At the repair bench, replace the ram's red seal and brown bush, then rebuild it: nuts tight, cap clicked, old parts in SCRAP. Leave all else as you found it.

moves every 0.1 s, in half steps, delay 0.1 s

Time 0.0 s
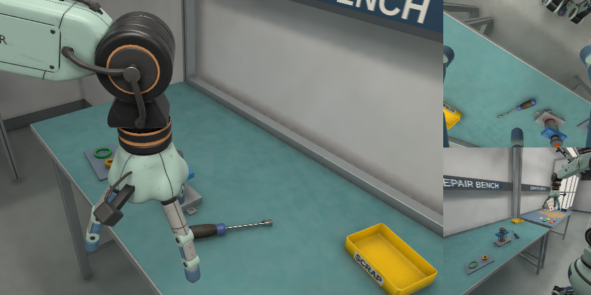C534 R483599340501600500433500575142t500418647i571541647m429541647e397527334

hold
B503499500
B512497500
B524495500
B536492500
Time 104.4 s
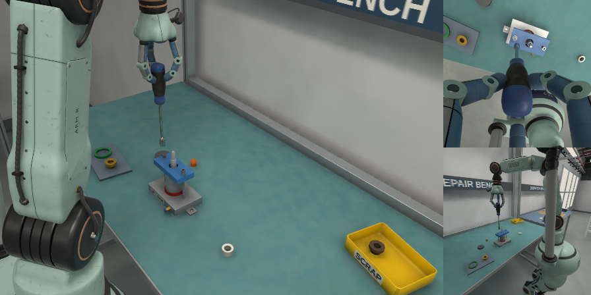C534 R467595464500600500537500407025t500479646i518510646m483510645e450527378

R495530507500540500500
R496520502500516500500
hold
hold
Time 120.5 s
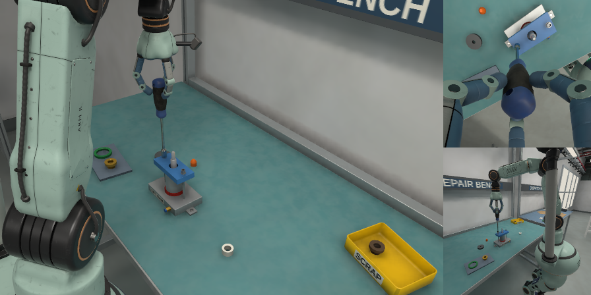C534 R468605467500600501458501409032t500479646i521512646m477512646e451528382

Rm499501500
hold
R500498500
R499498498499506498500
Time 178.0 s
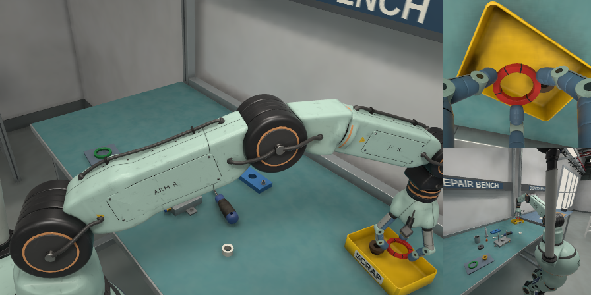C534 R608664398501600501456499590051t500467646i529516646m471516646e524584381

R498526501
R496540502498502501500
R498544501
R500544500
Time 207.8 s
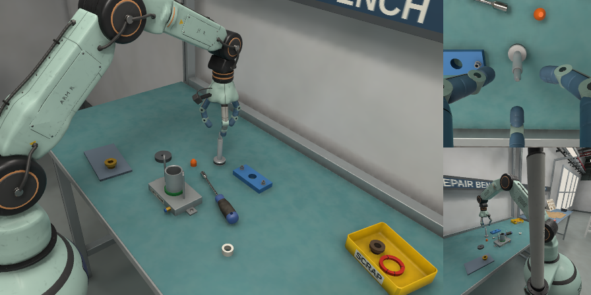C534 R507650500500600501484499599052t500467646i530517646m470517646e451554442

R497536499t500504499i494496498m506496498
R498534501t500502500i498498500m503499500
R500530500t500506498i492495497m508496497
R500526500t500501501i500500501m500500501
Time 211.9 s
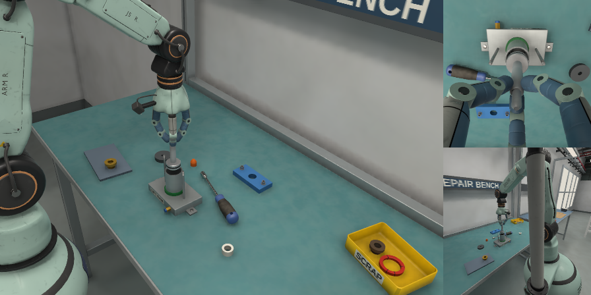C534 R476636458500600501484499599011t500486646i512507646m489506646e420527408

hold
hold
R501506502498500501500
R500514504
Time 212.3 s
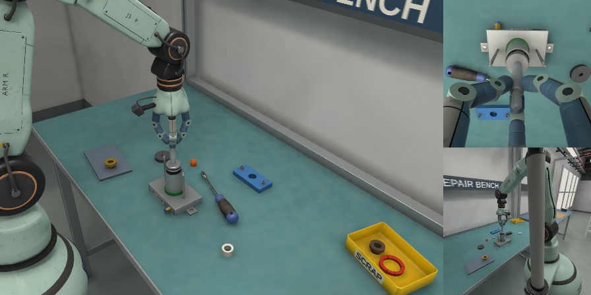C534 R476636458500600501484499599011t500486646i512507646m489506646e420527409

R499526503497500499500
R500532500
R500534500500500500500
R500532500
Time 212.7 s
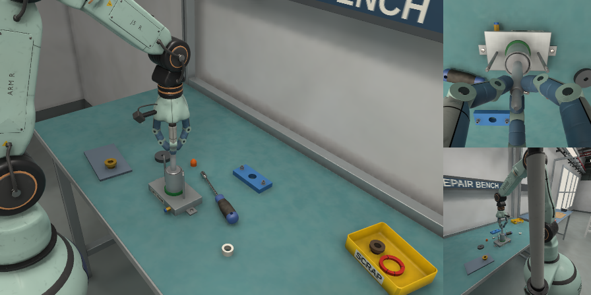C534 R476642458500600499484501599011t500486646i512507646m489506646e423528411

R500530500
R498526501
R498522501
R499518498
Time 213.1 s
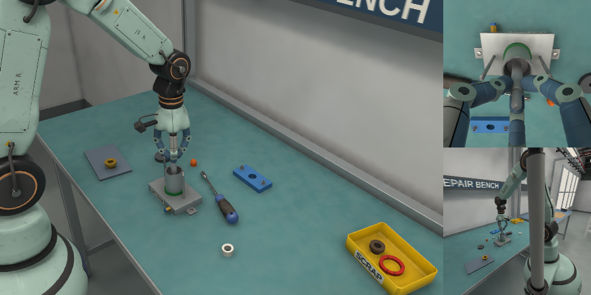C534 R475649458500600499484501599011t500486646i512507646m489506646e426530414

R500514500
R500510500
hold
hold
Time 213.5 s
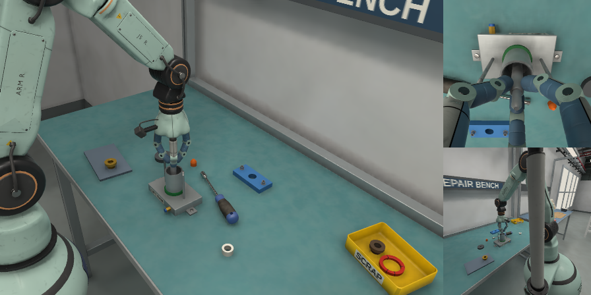C534 R475652458500600499484501599011t500486646i512507646m489506646e428531416

R500502500t500508497i491494495m509494495
Rt500503499i497498499m503498499
Rt500499500i501501500m499501500
Rt500497500i503502500m497502500
Rt500495500i504502500m496502500
Rt500482500i515509500m484509500
Rt500476500i523513500m476514500
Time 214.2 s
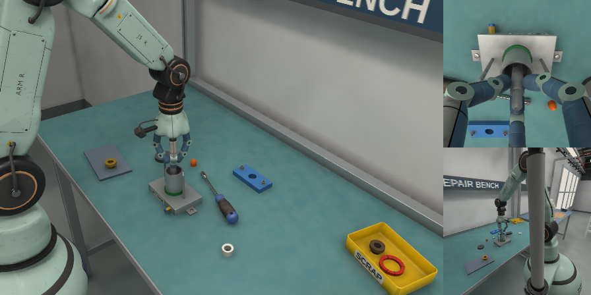C534 R475652458500600499484501599018t500483647i515508646m486508646e428531416

Rt500469500i530517500m470518500
Rt500476500i522513500m477513500
hold
hold
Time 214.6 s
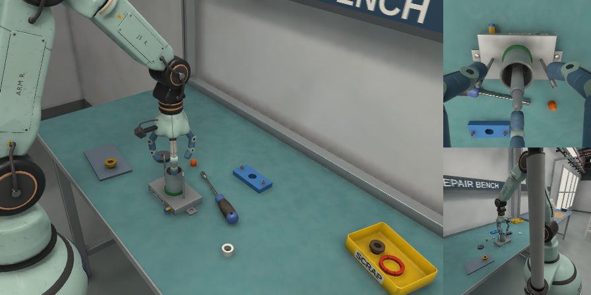C534 R475652458500600499484501599083t500451647i543524647m457525647e428531416

hold
Ri501501500
hold
R500496500
R500478500
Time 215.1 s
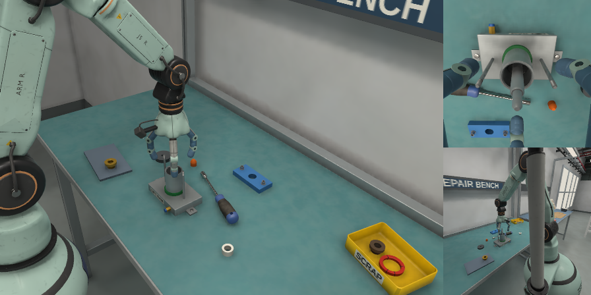C534 R475652458500600499484501599095t500445647i548528647m452528647e428531416

R500458500
R499442498
R502436499
R513448505500504500500
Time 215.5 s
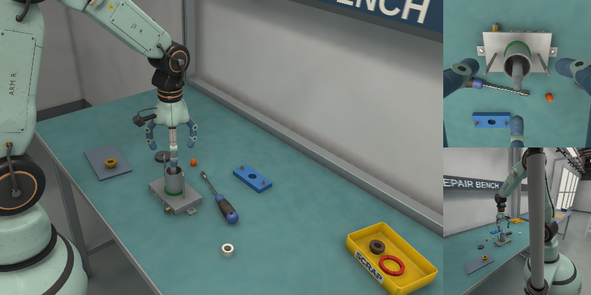C534 R475644458500600500484500599095t500445647i548528647m452528647e424529412

R528470511500508500500
R549496518500516500500
R565518524500526500500
R579534530500538500500
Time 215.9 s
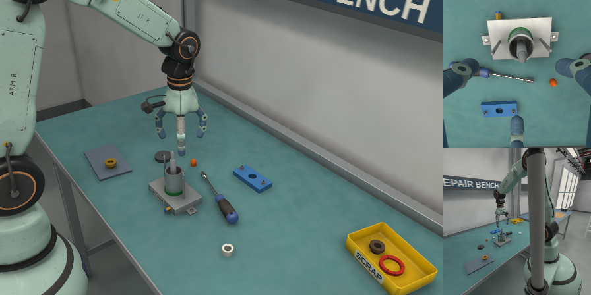C534 R483637461500600500493500600095t500445647i548528647m452528647e424529412

R585542532500546500500
R589546532501552497500
R590546534501554497500
R590546534501554497500
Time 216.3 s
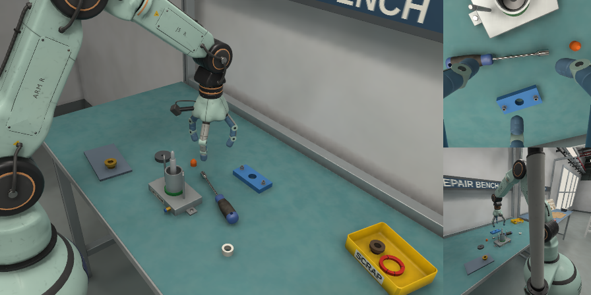C534 R499645467499600500523501597095t500445647i548528647m452528647e440537423

R589546532501554497500
R582544531501548497500
R579542528501544497500
R569538526501536497500
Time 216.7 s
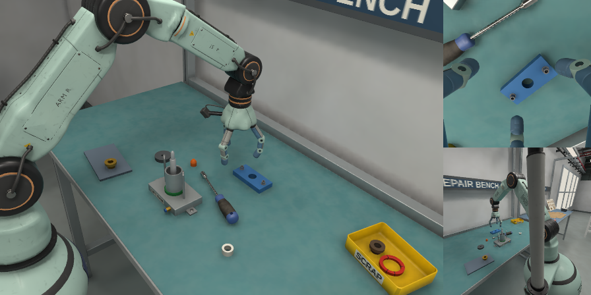C534 R520656475499600500562501579095t500445647i548528647m452528647e455550431

R561536524503526496500
R549538518502520499500
R538538513502514499500
R525536510501508497500
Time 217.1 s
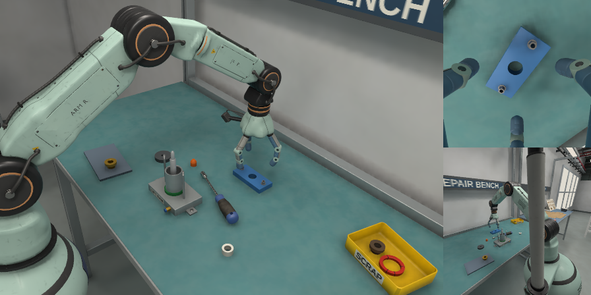C534 R532664479499600500576500565095t500445647i548528647m452528647e465563436

R512530507
R504518504
hold
hold
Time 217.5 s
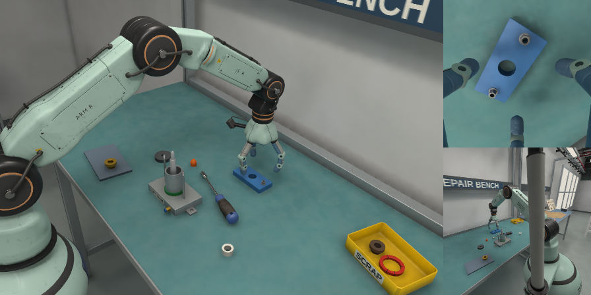C534 R535669480500600501577499564095t500445647i548528647m452528647e469569438

hold
R499518498
R497534499
R497540499
R498534501
